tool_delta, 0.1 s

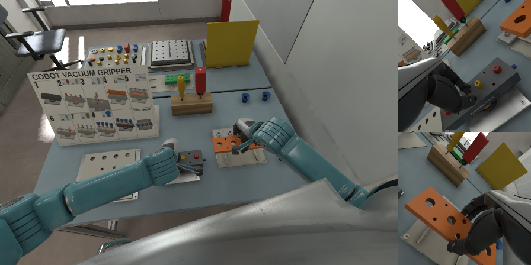R 147 548 332, 0 100 0, -13 0 99, 51, tips 15 11 125, 23 77 125, 6 77 125. L -83 572 269, 0 100 0, 12 0 -99, 0, tips 15 -35 124, 16 -57 126, 6 -44 67. Base. Head -17 56. Camera 673, 0 83 56, 100 0 0

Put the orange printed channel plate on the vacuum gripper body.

R500500500500500500485t503543488i498477495m499478493 L500500500500500500501t500501500i500498500m500500501 E501500
